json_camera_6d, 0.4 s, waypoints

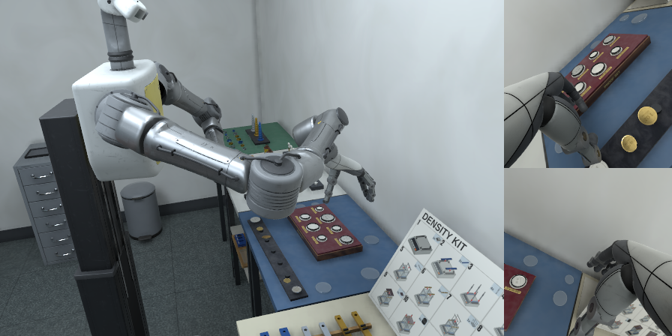R 273 81 1207, 6 91 40, 100 -9 4, 104, tips 9 -10 133, 25 112 135, 7 113 135, -11 113 131. L 66 166 1565, 10 92 38, -99 8 7, 24, tips 15 -22 123, 17 -79 124, 7 -47 80, -11 -43 71. Base. Camera 851, -6 -91 -40
{"right": {"position": [0.273, 0.081, 1.207], "rotation": [-0.071, -0.398, 0.915, 0.996, -0.085, 0.040], "gripper": 0.104, "thumb": [0.009, -0.010, 0.133], "index": [0.025, 0.112, 0.135], "middle": [0.007, 0.113, 0.135], "ring": [-0.011, 0.113, 0.131]}, "left": {"position": [0.066, 0.166, 1.565], "rotation": [-0.033, 0.380, -0.924, -0.995, 0.076, 0.067], "gripper": 0.024, "thumb": [0.015, -0.022, 0.123], "index": [0.017, -0.079, 0.124], "middle": [0.007, -0.047, 0.080], "ring": [-0.011, -0.043, 0.071]}, "base": [0.000, 0.000, 0.000]}

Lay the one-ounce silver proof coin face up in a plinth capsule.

{"right": {"position": [0.273, 0.081, 1.207], "rotation": [-0.071, -0.399, 0.914, 0.996, -0.085, 0.040], "gripper": 0.104, "thumb": [0.009, -0.010, 0.133], "index": [0.025, 0.112, 0.135], "middle": [0.007, 0.113, 0.135], "ring": [-0.011, 0.113, 0.131]}, "left": {"position": [0.007, 0.166, 1.607], "rotation": [0.005, 0.373, -0.928, -0.995, 0.092, 0.032], "gripper": 0.025, "thumb": [0.015, -0.022, 0.123], "index": [0.017, -0.079, 0.124], "middle": [0.007, -0.047, 0.080], "ring": [-0.011, -0.043, 0.071]}, "base": [0.000, 0.000, 0.000]}
